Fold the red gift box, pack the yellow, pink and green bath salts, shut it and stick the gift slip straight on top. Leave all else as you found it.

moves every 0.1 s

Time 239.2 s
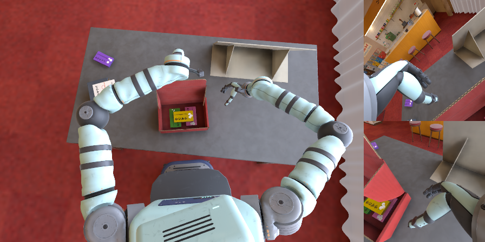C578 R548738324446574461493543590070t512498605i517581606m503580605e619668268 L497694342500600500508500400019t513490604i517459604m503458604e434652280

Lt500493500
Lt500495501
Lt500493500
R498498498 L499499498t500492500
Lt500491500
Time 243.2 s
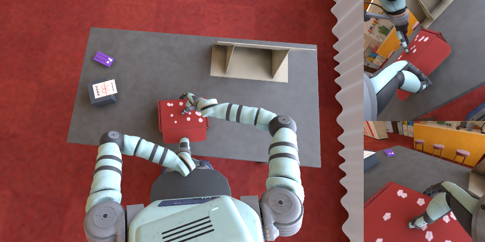C578 R499755319444580479493521598070t513498605i517581606m503581605e589689278 L503761269500600498508498400000t512459602i518463604m504461604e434699264

R500499500497500500500 L499518506518500501500t500501499i501499500m499500500e500529476
R500497501492500500500 L499515508521500502500t499505500i501497501m500498501e501529473
R499496502491500499500 L498512509523500501500t499503500e502525474
R499496501493500499500 L498509510523501501500t498502500m499497502e502521477
R500496501493500500500 L499504512520501501500t498502500i501497501e501516481
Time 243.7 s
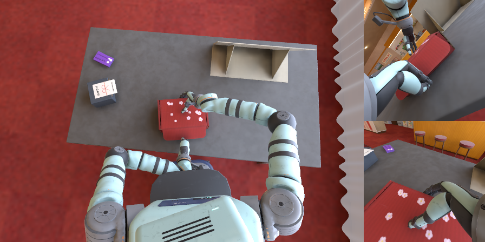C578 R499754320445578470494532595072t513498605i517582605m503584605e587684282 L502769275497593536507536407000t512462601i520461604m503462604e435714251

R500496500491500500500m500496501 L499498512517500501500e500511486
R500496501489499499500i500498500 L499491513514500501500e499506491
R499496501488499499500i500497500m500493501 L499485512510500500500t498502500i501497501e496503495
R499495502486500498500i500497500m500492501 L498481513507500500500e495499500
R499495503483500498500m500491501 L498478514505500500500i502497501
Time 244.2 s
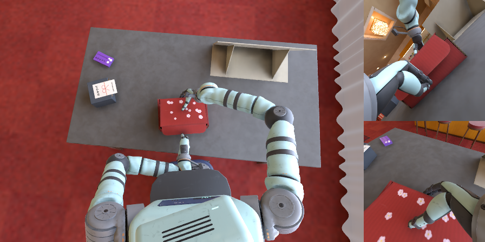C578 R499752322446571455494551586073t512498605i518581605m504585605e582680285 L502764281496583555506555417000t511463601i520461605m503462604e434718245

R499495503482500499500 L498475514m499495502
R499495503482500499500m500491500 L499474513
R499495503483500499500i500501500m500491500 L499477515
R498496502485500499500m500491500 L498482518e497487515
R499498499494500500500m499491500 L499489513i500499500
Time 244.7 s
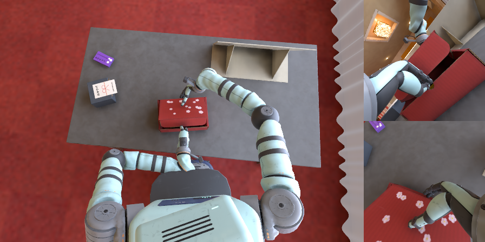C578 R499750324447554435496575566071t512498605i518581605m504582605e570682285 L501753289496582557506557418000t512463601i521459605m503461604e432714250

R500499495507500500500 L500496505
R501501492514500501500 L500500499
R501501491515499501500 L500499497
R501502491514499501500e515493500 L500498497
R500502493513500501500m500497500e512493501 L500498497m499496502
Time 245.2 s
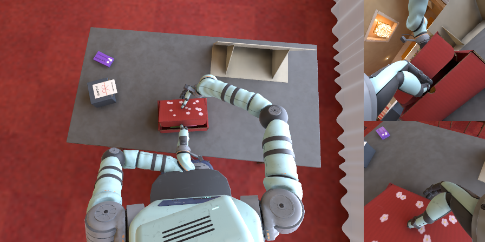C578 R499751322446566447494560580069t514497605i518581605m503577605e579679285 L501752289496582557506557418000t511463601i520461605m503461604e431713250

R500502494512500500500m500498500 L500498497t498502500
R500503494512500500500m500499500 L500498498
R500503493513500501500t497501500m499500500 L498495492t498505501i501494502m499492503
R500504493513500501500m500501500 L495491481t497520503i503482504m498478506
R499504493514499501500m500502500 L485487477t498536503i502463503m497463504e484502489
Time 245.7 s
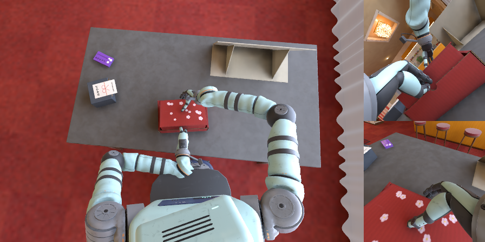C578 R499753321445575464494540592069t514497605i518581605m503577605e584678285 L500751284496582557506557418002t510469602i521455606m502454607e430716247

R499503494515499501500t496501499m500502500 L470483480t500535501i501465500m498463499e470494491
R499503496514500501500m500502500 L460480487498501501500t501527499i499475498m501474497e459485496
R499504498513500501500m500502500 L457478496494503501500t502514499i498486497m503487497e454473503
R500503500510500501500 L457476506488505501500t502506500i497491498e451456512
L457475515482507502500t501501500e450435519
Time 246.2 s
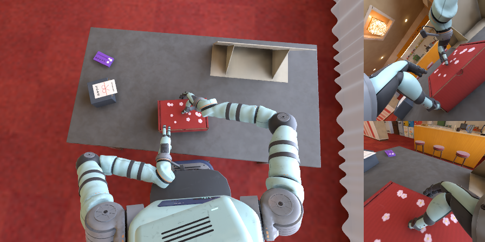C578 R499755320444581481492518598071t512497604i518581605m503580605e588687280 L480740279498588548502548412074t511506603i521421607m502417606e408704247

R503491501502500500500m500501500 L459474520479508502500m501500499e452418518
R507475503 L460473521477508502500t501499500i499497499e457408509
R513467501502499498500t501500501 L460473521476509502500i499498499
R521469494503497494500 L460473520476509502500t501499501
R528474487505495491500t502500501 L470476515482506500500i499498499
